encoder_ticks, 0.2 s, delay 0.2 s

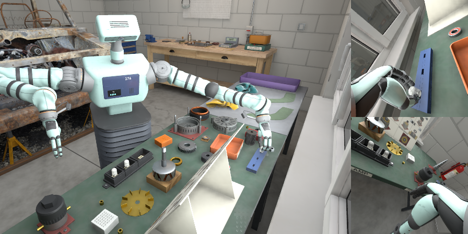R joints -26 99 35 144 85 -73 82, 375 -320 114, -12 0 -99, 99 0 -12, 81, tips 13 -10 103, 18 89 104, 3 90 105. L joints 53 63 -16 51 100 -72 -12, 642 524 46, 0 0 -100, -97 25 0, 18, tips 13 -27 103, 19 -57 105, 5 -57 104. Torso joints 143. Base. Camera 1235 -213 606, -81 39 -43, 43 90 1
1754,3169,2442,3689,3013,1221,2979,81,13,-10,103,18,89,104,3,90,105,2648,2769,1868,2628,3191,1229,1912,18,13,-27,103,19,-57,105,5,-57,104,143,0,0,2048

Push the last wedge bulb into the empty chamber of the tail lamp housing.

1754,3169,2443,3689,3013,1221,2979,81,13,-10,103,18,89,104,3,90,105,2647,2762,1868,2620,3187,1237,1903,30,13,-18,105,20,-59,105,5,-60,105,143,0,0,2048
